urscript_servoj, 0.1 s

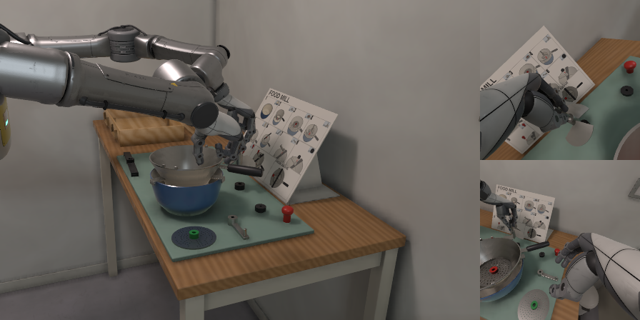R joints 52 105 -63 106 -59 33 -168, 551 -397 238, 0 43 -90, 100 -1 0, 45, tips 14 20 134, 26 81 135, 7 81 136, -11 43 71. L joints 94 22 -81 59 -111 61 -128, 750 -98 165, 0 1 -100, -98 19 0, 2, tips 17 -41 134, 26 -58 135, 6 -59 135, -11 -44 63. Torso joints 743. Base. Camera 220 -1248 560, 40 85 -34, 91 -41 4
servoj([0.9134, 1.8372, -1.1072, 1.8512, -1.0313, 0.5828, -2.9316]) # right
rq_move(144) # right
set_thumb([0.014, 0.020, 0.134]) # right
set_index([0.026, 0.081, 0.135]) # right
set_middle([0.007, 0.081, 0.136]) # right
set_ring([-0.011, 0.043, 0.071]) # right
servoj([1.6359, 0.3780, -1.4088, 1.0234, -1.9296, 1.0611, -2.2326]) # left
rq_move(251) # left
set_thumb([0.017, -0.041, 0.134]) # left
set_index([0.026, -0.058, 0.135]) # left
set_middle([0.006, -0.059, 0.135]) # left
set_ring([-0.011, -0.044, 0.063]) # left
set_torso([0.743])
set_base([0.000, 0.000, 0.0000])

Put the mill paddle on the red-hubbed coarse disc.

servoj([0.9135, 1.8370, -1.1073, 1.8513, -1.0322, 0.5827, -2.9308]) # right
set_ring([-0.011, 0.044, 0.071]) # right
servoj([1.7138, 0.3825, -1.3952, 1.0137, -1.9003, 1.1630, -2.1628]) # left
rq_move(254) # left
set_thumb([0.018, -0.056, 0.129]) # left
set_index([0.023, -0.049, 0.132]) # left
set_middle([0.006, -0.051, 0.131]) # left
set_ring([-0.011, -0.045, 0.060]) # left
set_base([0.000, 0.000, -0.0003])
